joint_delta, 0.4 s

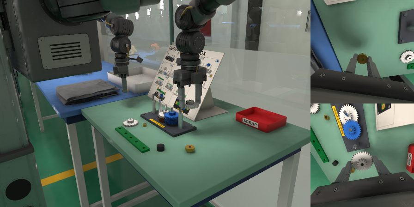R joints 98 24 -117 116 -65 -3 -86, 449 -178 923, 0 0 -100, 100 -9 0, 62. L joints 92 34 -116 121 -67 -11 145, 422 234 893, 0 0 -100, -49 -87 0, 28. Torso joints 786. Base. Camera -143 -775 1220, 56 76 -33, 80 -60 -5

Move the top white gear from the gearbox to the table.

R411543455438554425393490 L497501499499502497498472 T502 B500500500
